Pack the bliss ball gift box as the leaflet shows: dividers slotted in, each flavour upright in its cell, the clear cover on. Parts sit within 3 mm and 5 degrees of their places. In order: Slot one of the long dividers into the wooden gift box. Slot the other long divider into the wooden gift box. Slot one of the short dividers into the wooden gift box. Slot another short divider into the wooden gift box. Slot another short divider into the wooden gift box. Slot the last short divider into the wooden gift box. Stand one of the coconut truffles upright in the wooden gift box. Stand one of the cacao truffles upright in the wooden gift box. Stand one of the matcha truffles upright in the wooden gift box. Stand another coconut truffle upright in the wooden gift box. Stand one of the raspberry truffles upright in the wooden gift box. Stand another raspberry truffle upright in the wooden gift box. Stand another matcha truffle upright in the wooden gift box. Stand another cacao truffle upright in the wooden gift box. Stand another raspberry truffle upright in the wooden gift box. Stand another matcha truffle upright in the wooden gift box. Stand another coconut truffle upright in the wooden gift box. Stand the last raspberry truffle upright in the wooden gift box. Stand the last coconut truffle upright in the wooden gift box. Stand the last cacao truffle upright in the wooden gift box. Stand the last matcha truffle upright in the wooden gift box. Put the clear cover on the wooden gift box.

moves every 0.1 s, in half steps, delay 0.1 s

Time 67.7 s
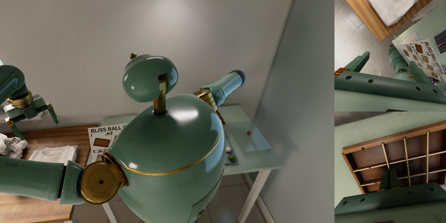C537 R559719513500600507599499514002e589616464 L377621379500600500570500572110e383578308

hold
R501502498500500500500
hold
hold
R500500500
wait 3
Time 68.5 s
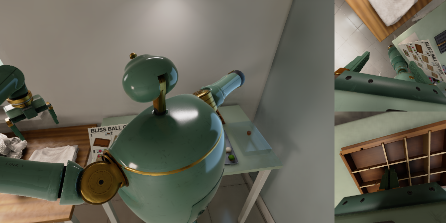C537 R559720513500600508599499514002e589617464 L377621379500600500570500572110e383578308

R500500500500500500518
hold
hold
hold
R501492498
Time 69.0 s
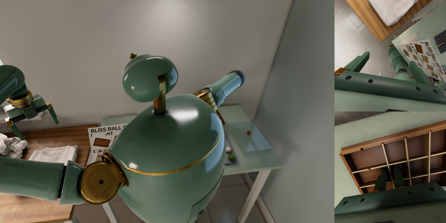C537 R559720513500600508599499514020e589617464 L377621379500600500570500572110e383578308

R500480497497500500500
R495466496494500500500
R484452491493500499500
R461452488493500499500
